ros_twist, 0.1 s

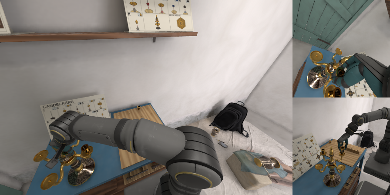R 312 357 298, 0 -1 -100, 59 81 -1, 13, tips 13 20 105, 13 54 105, 5 37 53. Base. Camera 21 128 707, 76 -29 -59, -36 -93 0

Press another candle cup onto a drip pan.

twist: {linear: {x: -0.096, y: 0.165, z: -0.045}, angular: {x: 0.00, y: -0.02, z: 0.22}}
gripper: {position: 0.000}
thumb: {thumb_x: 0.000, thumb_y: 0.000, thumb_z: 0.000}
index: {index_x: 0.000, index_y: 0.000, index_z: 0.000}
middle: {middle_x: 0.000, middle_y: 0.000, middle_z: 0.000}
cmd_vel: {linear: {x: 0.000, y: 0.000}, angular: {z: 0.00}}
